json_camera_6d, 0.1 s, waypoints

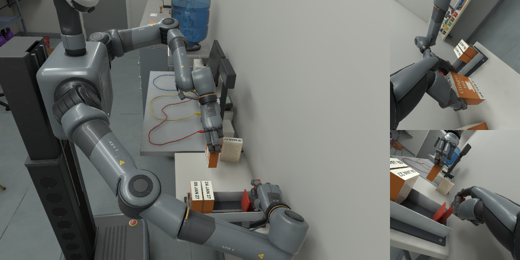R 193 225 805, -3 49 87, 8 -87 49, 0, tips 35 78 94, 30 111 120, 6 40 65, -13 38 60. L 61 41 940, 19 78 60, -11 -59 80, 73, tips 17 -2 124, 28 -92 125, 6 -92 125, -13 -42 57. Camera 747, 6 -81 -58
{"right": {"position": [0.193, 0.225, 0.805], "rotation": [-0.996, -0.088, 0.011, 0.082, -0.865, 0.494], "gripper": 0.000, "thumb": [0.035, 0.078, 0.094], "index": [0.030, 0.111, 0.120], "middle": [0.006, 0.040, 0.065], "ring": [-0.013, 0.038, 0.060]}, "left": {"position": [0.061, 0.041, 0.940], "rotation": [-0.975, 0.219, 0.023, -0.113, -0.586, 0.802], "gripper": 0.073, "thumb": [0.017, -0.002, 0.124], "index": [0.028, -0.092, 0.125], "middle": [0.006, -0.092, 0.125], "ring": [-0.013, -0.042, 0.057]}}

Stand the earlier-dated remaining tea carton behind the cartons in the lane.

{"right": {"position": [0.194, 0.225, 0.805], "rotation": [-0.996, -0.093, 0.017, 0.089, -0.866, 0.492], "gripper": 0.000, "thumb": [0.035, 0.078, 0.094], "index": [0.030, 0.110, 0.120], "middle": [0.006, 0.040, 0.065], "ring": [-0.013, 0.037, 0.061]}, "left": {"position": [0.079, 0.069, 0.902], "rotation": [-0.973, 0.231, 0.015, -0.124, -0.575, 0.808], "gripper": 0.059, "thumb": [0.017, -0.011, 0.125], "index": [0.028, -0.086, 0.125], "middle": [0.006, -0.088, 0.124], "ring": [-0.013, -0.041, 0.058]}}
